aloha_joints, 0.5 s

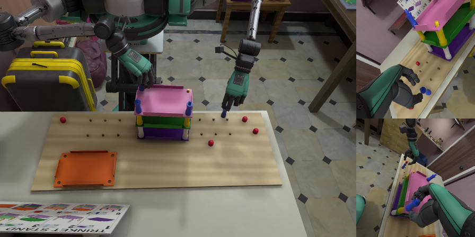R joints 102 31 -81 120 -96 65 -160, 376 73 205, 3 -4 -100, 33 94 -3, 26, tips 15 26 124, 25 70 125, 6 64 124, -10 41 61, -22 40 55. L joints 65 118 -74 129 101 -33 -12, 365 401 94, 0 0 -100, -94 34 0, 27, tips 15 -25 124, 24 -68 125, 7 -68 125, -10 -40 66, -21 -39 60. Torso joints 219. Camera 1029 158 862, -60 5 -80, 2 100 5
[1.140, 2.057, -1.294, 2.256, 1.759, -0.577, -0.210, 0.29, 0.015, -0.025, 0.124, 0.024, -0.068, 0.125, 0.007, -0.068, 0.125, -0.010, -0.040, 0.066, -0.021, -0.039, 0.060, 1.776, 0.541, -1.405, 2.093, -1.677, 1.142, -2.790, 0.27, 0.015, 0.026, 0.124, 0.025, 0.070, 0.125, 0.006, 0.064, 0.124, -0.010, 0.041, 0.061, -0.022, 0.040, 0.055, 0.219]

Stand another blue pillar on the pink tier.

[1.140, 2.057, -1.296, 2.255, 1.760, -0.576, -0.212, 0.29, 0.015, -0.025, 0.124, 0.024, -0.068, 0.125, 0.007, -0.067, 0.125, -0.010, -0.041, 0.067, -0.021, -0.039, 0.059, 1.823, 0.481, -1.408, 2.070, -1.667, 1.208, -2.772, 0.09, 0.015, 0.034, 0.124, 0.024, 0.061, 0.125, 0.006, 0.057, 0.125, -0.010, 0.041, 0.066, -0.021, 0.039, 0.060, 0.219]
